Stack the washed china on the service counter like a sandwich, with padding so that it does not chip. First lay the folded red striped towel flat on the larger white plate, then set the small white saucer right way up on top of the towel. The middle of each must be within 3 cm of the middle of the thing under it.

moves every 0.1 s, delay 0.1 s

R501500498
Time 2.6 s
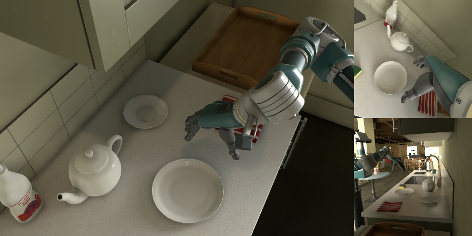C550 R519663364500600500413500549096t515488623i521606624m504606625r487607622l472604602e582636420

R502500502500503500500e504496501
R504499509500509500500e509489503
R507499518500516500500e514483504
R510500524500522499500e518477505
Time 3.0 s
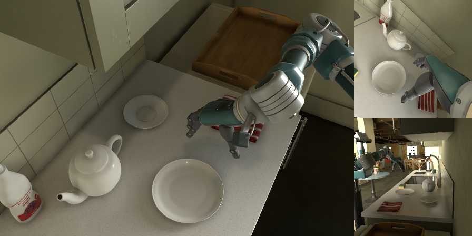C550 R521663368500600500419500559096t515488623i521606624m504606625r487607622l472604602e585632421

R512501529500526499500e521473504
R513501532500528499500e523470502
R514502534499529499500e524472501
R514502535499529499500e524474500
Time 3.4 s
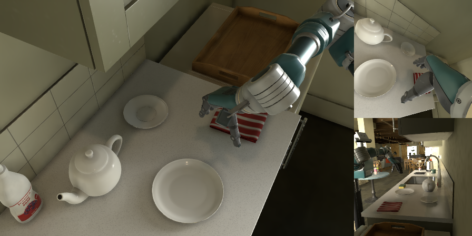C550 R526664381501600498448502586096t515488623i521606624m504606625r487607622l472604602e594620421

R514503536500529499500e522475498
R515504537500530499500e521477497
R516505539500530500500e520482498
R516507540500529500500e518494502
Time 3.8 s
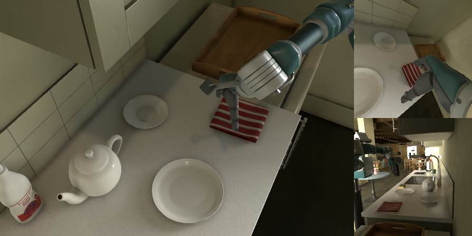C550 R533666397500600496490504599096t515488623i521606624m504606625r487607622l472604602e603610420

R517511543499529500500e517507507
R519516547499529500500e517514509
R520522549499525500500e519520511
R520528548500518500500e522524512
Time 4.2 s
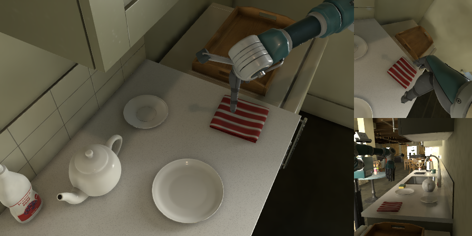C550 R541673417498600494530506595096t515488623i521606624m504606625r487607622l472604602e611615424

R518536545500512500500e522525511
R516541542499506500500
R514544535499503500500
R512545528500502501500
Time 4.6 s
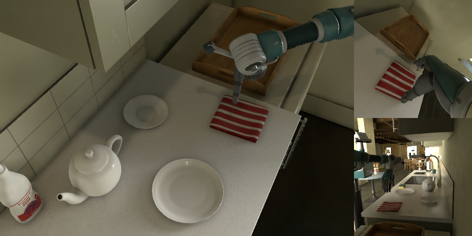C550 R548690435498600492541508591096t515488623i521606624m504606625r487607622l472604602e620625427

R508541518
R504532508
R502519502
R501507499
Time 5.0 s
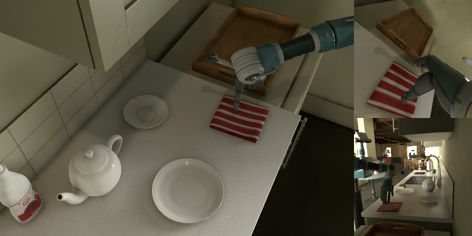C550 R551704441497600493542508590096t515488623i521606624m504606625r487607622l472604602e621631428

hold
hold
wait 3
R500498497
hold
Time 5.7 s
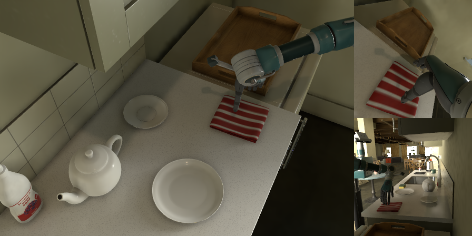C550 R551704441497600493542508590096t515488623i521606624m504606625r487607622l472604602e621631428

hold
hold
R502506501
R503513503
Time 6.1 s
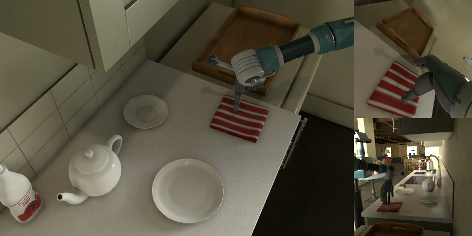C550 R551704441497600493542508591096t515488623i521606624m504606625r487607622l472604602e621632429

R504519504
R503521504e501513502
R503522503e501515502
R502520502500500500500e499511501
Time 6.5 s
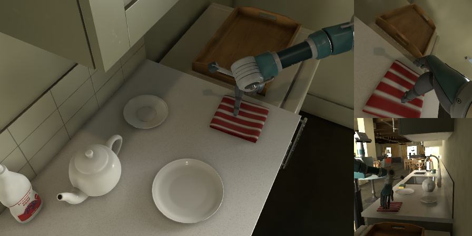C550 R552713443497600493542508590096t515488623i521606624m504606625r487607622l472604602e621636429

R501514500e500508501
R501509499e498505500
R501505499
hold
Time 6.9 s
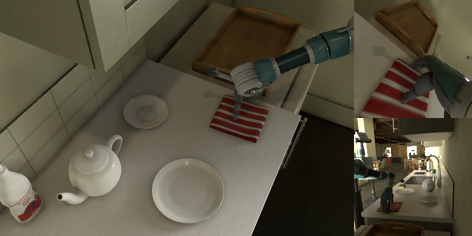C550 R552717443496600492542508590096t515486622i521606624m504606625r487607622l472604602e621638429

hold
Rt501502501r500494500
Rr500485502
Rr498482503
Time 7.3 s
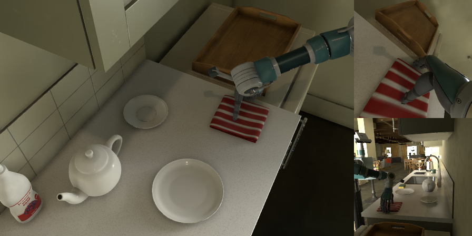C550 R552717443496600492542509590096t514486622i521606624m504606625r488600622l472604602e621638429

Rr496482501
Rr498482500
Rr497482499
Rt500505502r498482498
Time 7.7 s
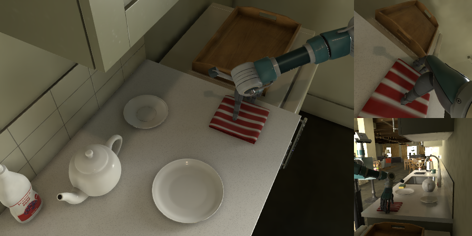C550 R552718444496600492542509590096t516483621i521606624m504606625r484585624l471604602e621638429

Rt499507502r499482498
R501502497t498509503r502483497
Rm500499500r504484497
Rr505484496
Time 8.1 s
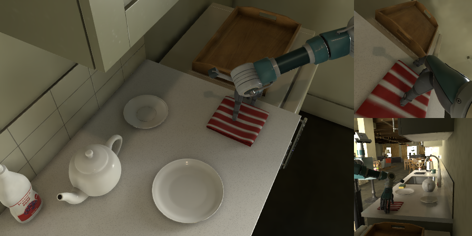C550 R552718443497600493542508591096t516483621i521606624m504606625r483575623l469604603e620638429

hold
R500502498500500499500r503488499
R499502498499500494500r503489499
R499501498498500488500r502490500
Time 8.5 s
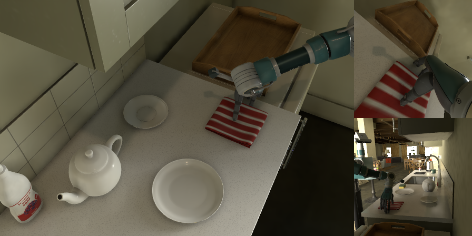C550 R552718444499600491542508590096t515482621i521606624m504605625r486569623l471604602e619638429

R498501498497500485500r502488498
R498501498497499485500
R498501498497499485500
R499502498497499484500
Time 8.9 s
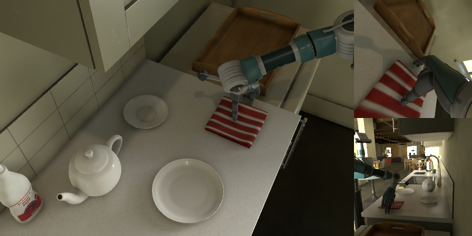C550 R552717443520597485542505590096t515483621i521606624m504605625r487565623l472604602e609637428

R498502498497499484500
R498502498498499485500
R500502498499500490500
R501502498
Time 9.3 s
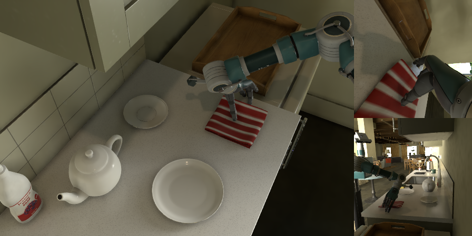C550 R552717443537591480543503590096t513483621i521606624m504605625r487564623l472604602e599637426

hold
hold
Rm500486500r501492498
Ri501488503m500482501r501491498
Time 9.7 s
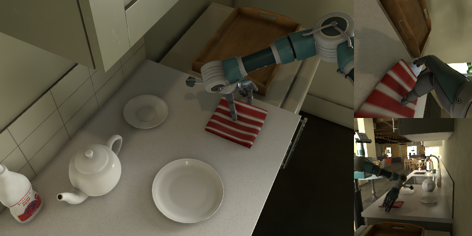C550 R552717443537591480543503590096t514483621i521606624m504602625r487563623l472604602e599637426

Ri502482504m499484501
Ri502482504m499487501
Ri500482501m500487500
Ri499482500m500487500
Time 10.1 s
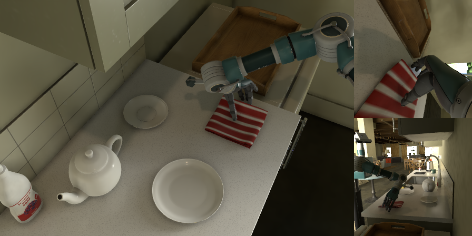C550 R552717444537590480543503590086t514483621i523585629m503582626r488562623l472604602e599637426

Ri499482499m501488499
Rt500509503i499483497m500488499r501491497
Ri499487497
hold
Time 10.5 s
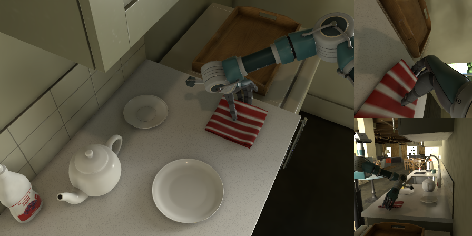C550 R552717444537590480543502590067t514483621i521562626m504567625r488562623l472604602e599637426

hold
R501501497498502505500t501510504m500495500r500496499l500497502
R501500496494504511500
R502499496492505515500m500495500l500497502
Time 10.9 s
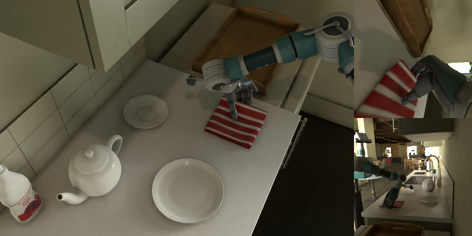C550 R552717443530592475545510589058t513488623i521561626m504562626r487560623l472602604e603638427

R501497496492505515500t502509502m501500500r500498499l500496502
R501497496492505515500t501507501m500501500
R501497497491504515500l501497501
R502498497490503515500t500504500
